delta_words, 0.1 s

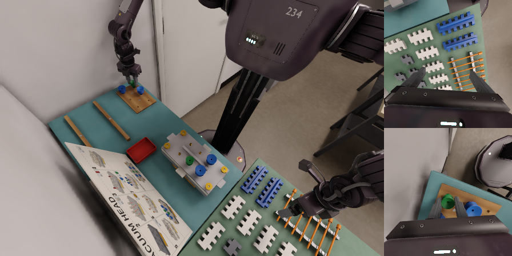R -266 698 750, 0 100 0, 95 0 -31, 30. L 383 557 100, 0 100 0, 92 0 39, 110. Base. Camera 740, 8 83 55, 100 -9 0

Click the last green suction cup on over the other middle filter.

R up 1 close 30 L right 0 tipaway 0
